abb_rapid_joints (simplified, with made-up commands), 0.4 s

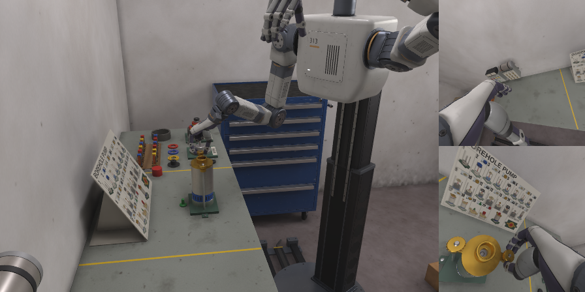R joints -6 13 -4 123 -17 -94 51, 431 -314 1009, 0 0 -100, 67 -74 0, 21, tips 14 28 124, 24 64 125, 6 64 125, -10 42 56, -22 42 51. L joints 117 45 -76 101 85 -98 55, 531 192 1496, 0 0 -100, -100 0 0, 96, tips 15 12 123, 21 -106 124, 4 -106 125, -13 -107 122, -28 -104 102. Torso joints 914. Base. Camera 1175 795 1589, -56 -74 -39, -80 61 -1
T_ROB_R: MoveAbsJ [-5.7,13.5,-3.9,123.0,-16.6,-93.7,51.2], v10, fine, tool0;
T_ROB_R: g_MoveTo 21.4;
T_ROB_R: Set_thumb [13.8,27.5,124.3];
T_ROB_R: Set_index [24.1,64.3,125.2];
T_ROB_R: Set_middle [6.4,63.6,124.6];
T_ROB_R: Set_ring [-10.0,42.3,55.9];
T_ROB_R: Set_little [-22.0,41.9,51.0];
T_ROB_L: MoveAbsJ [117.3,45.1,-75.8,100.9,84.6,-98.4,54.6], v10, fine, tool0;
T_ROB_L: g_MoveTo 96.0;
T_ROB_L: Set_thumb [15.1,12.0,123.1];
T_ROB_L: Set_index [21.1,-105.6,124.2];
T_ROB_L: Set_middle [4.0,-106.2,125.3];
T_ROB_L: Set_ring [-12.5,-106.9,121.5];
T_ROB_L: Set_little [-28.1,-104.4,102.2];
Set_torso [913.9];
Set_base [0.0,0.0,0.0];

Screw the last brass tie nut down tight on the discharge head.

T_ROB_R: MoveAbsJ [-5.5,13.5,-4.0,123.0,-16.7,-93.9,51.1], v10, fine, tool0;
T_ROB_R: g_MoveTo 34.6;
T_ROB_R: Set_thumb [14.7,21.5,124.3];
T_ROB_R: Set_index [24.2,71.0,125.3];
T_ROB_R: Set_middle [6.4,71.3,124.8];
T_ROB_R: Set_ring [-9.9,40.4,59.8];
T_ROB_R: Set_little [-21.2,40.1,55.8];
Set_base [0.1,0.0,0.0];
